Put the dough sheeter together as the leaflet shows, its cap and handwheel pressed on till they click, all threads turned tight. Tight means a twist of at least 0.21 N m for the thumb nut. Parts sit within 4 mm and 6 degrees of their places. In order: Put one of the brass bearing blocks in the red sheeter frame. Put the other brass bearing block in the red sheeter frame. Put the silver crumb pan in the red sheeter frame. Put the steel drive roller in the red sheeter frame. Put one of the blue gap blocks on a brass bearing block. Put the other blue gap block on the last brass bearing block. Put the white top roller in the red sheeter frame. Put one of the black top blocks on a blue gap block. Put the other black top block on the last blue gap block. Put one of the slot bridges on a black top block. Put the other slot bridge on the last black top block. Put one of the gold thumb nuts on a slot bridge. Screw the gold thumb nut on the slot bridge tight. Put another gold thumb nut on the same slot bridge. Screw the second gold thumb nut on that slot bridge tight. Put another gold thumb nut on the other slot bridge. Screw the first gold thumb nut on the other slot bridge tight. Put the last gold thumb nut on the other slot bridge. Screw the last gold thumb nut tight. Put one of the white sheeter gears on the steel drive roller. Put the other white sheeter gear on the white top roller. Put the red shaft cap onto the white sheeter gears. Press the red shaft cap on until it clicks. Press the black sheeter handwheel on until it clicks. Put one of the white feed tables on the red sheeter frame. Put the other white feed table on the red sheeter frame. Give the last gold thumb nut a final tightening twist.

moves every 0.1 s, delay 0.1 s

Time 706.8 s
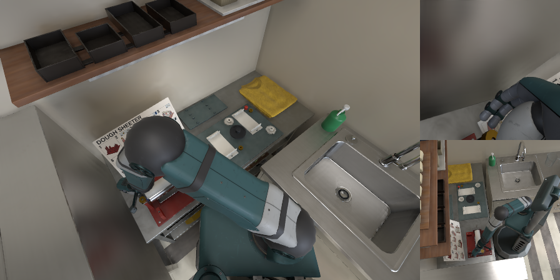C558 R417699306500600500407500536030t514524625i524568626m507569625e478565288

R519500533500508500500t501500500i500501500m500501500
R509501531t500499500m498494498
R498501515t499498500i498496499m499497499
R492500496504492498500m499500500
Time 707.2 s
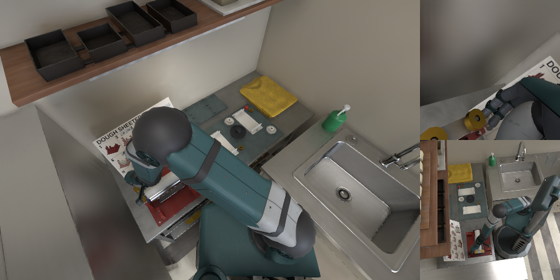C558 R421699314500600500409500542031t516525624i524571626m506570625e480565291

R490500484509483497500m500501500
R494500484513478497500
R499500491515477497500
R501500494517476498500
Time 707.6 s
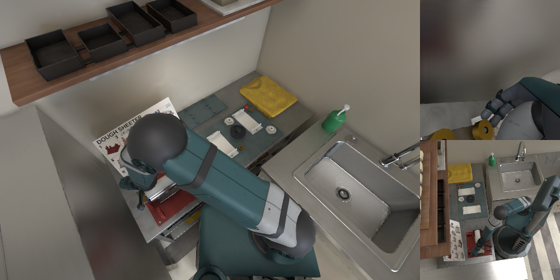C558 R419699311503599515402500518032t515523624i524570625m506570625e479565289

R501500494518477499500t500504500i500496500m500495500
R501501496511486500500
Rt500504500i500496500m500495500
R500500500t500504500i500496500m501500500
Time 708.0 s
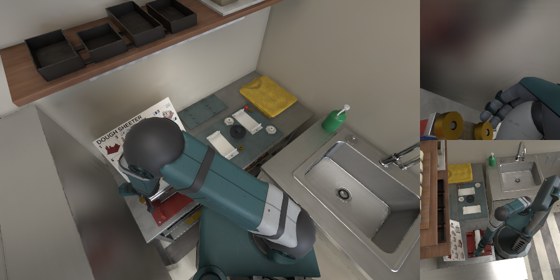C558 R419699310497594535400500492025t515527624i524567625m506567625e478565287

R500500500500500500500i500496500m500501500
Rt500499500i501500500m500499500
Rt501513496i499494498m499492497
Rt503526491i498488496m499486495
Rt503532487i497485494m499485493
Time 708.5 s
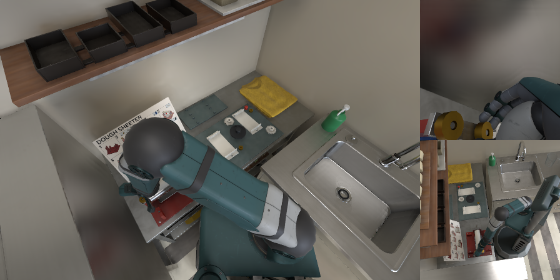C558 R419699310497594535400500492021t515529624i524564625m506565625e478566286

Rt503531487
R500499500499501500500t502528489i498486495m500486494
R499499501495505500500t502528488i498485495m500485494
R499498502491510500500t501524491i499488496m500487495
R499498502490513501500
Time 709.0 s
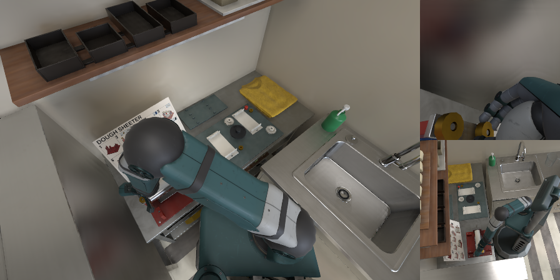C558 R419699310499595532400500495018t516531624i524563625m505565625e478565287

R499499503490513501500t502527489i498487495m500485494
R499499503490514501500t503531487i497486495m500484493
R499499503490514502500t505534484i497484494m500482492
R500499504490514502500
